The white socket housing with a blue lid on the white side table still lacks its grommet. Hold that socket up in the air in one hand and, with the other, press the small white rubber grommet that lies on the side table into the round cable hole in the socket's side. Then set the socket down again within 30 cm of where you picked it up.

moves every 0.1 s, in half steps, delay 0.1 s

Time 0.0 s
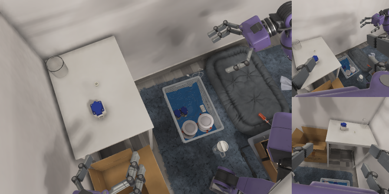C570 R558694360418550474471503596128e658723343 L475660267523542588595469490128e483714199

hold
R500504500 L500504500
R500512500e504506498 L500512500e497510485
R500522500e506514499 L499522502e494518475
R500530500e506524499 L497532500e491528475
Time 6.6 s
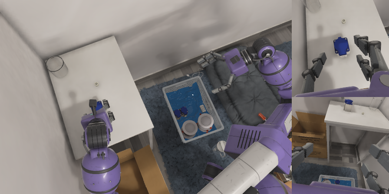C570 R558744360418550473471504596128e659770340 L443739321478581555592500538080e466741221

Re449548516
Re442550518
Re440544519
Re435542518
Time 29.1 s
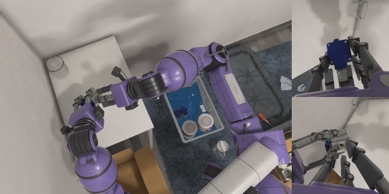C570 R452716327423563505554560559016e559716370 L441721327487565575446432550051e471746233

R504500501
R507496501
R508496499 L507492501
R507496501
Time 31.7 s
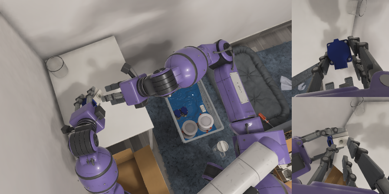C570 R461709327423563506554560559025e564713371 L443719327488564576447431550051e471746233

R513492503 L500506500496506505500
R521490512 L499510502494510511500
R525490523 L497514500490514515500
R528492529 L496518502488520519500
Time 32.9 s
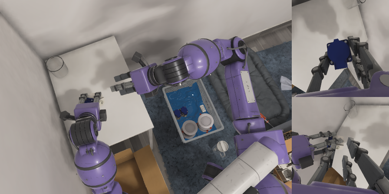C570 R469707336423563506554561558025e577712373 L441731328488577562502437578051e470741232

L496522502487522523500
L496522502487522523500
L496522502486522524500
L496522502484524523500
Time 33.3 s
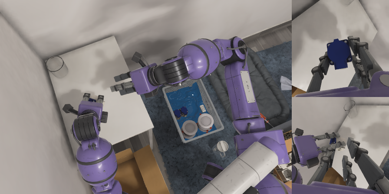C570 R469707336423563506554560558025e577712373 L440736329484581556527449582051e470739232

L496522502485524522500
L496522502487522523500
L496522502486522524500
L496522502486524524500
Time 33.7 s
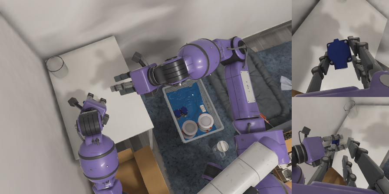C570 R469707336423563506554560558025e576712373 L439741329479584550549465580051e469739232

L496522502487524523500
L496522502487524523500
L496522502485522522500
L496524502487520520500
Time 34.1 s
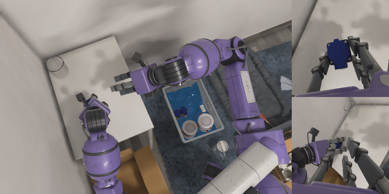C570 R469707336423563506554560558025e577712373 L438747330472585546568483572051e469739231

L496526502490518520500
L497530500492514514500
L499530502494510508500
L500526500496506505500
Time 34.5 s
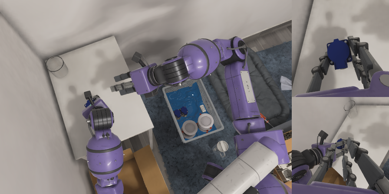C570 R469707336423563506554560558025e577712373 L437753330467584543577498564051e469741230

L500520500
L500512500
hold
hold
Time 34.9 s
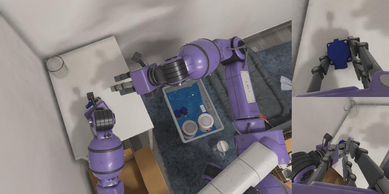C570 R469707336423563506554560558025e577712373 L437756330467584542578500562051e469742230

L500502500500500500527
hold
hold
hold
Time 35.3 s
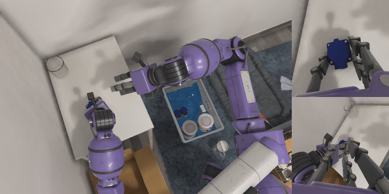C570 R469707336423563506554560558025e577712373 L437757330467584542578500562068e469743230

hold
hold
hold
L502494497
L504488495
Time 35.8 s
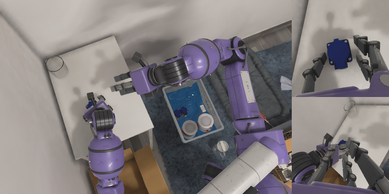C570 R469707336423563506554560558025e577712373 L437756330467584542578500562078e469742229

L507476491
L510466487
L514452483
L516440480
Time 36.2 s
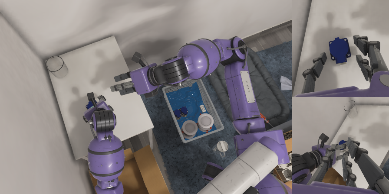C570 R469707336423563506554561558025e577712373 L439749327466584542578500562078e468739228

L516428480
L516422480
L514428483e497446495
L511438486e496446492
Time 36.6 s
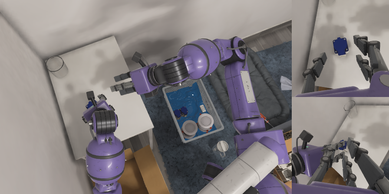C570 R469707336423563506554561558025e577712373 L443733323466584542578500562078e467729227

Re506494499 L509456489e499464494
L505474494
L502488497
hold
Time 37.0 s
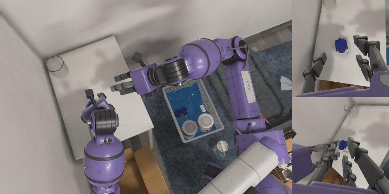C570 R469707336423563506554561558025e577711373 L444726321467584542578500562078e467724227

hold
hold
hold
hold
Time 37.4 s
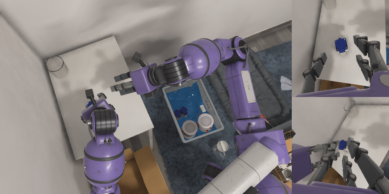C570 R469707336423563506554560558025e577711373 L444726321467584542578500562078e467724227

hold
hold
hold
hold
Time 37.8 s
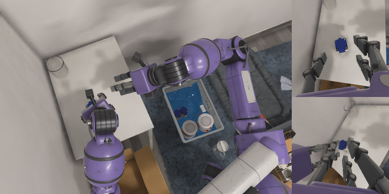C570 R469707336423563506554560558025e577711373 L444726321467584542578500562078e467724227

done
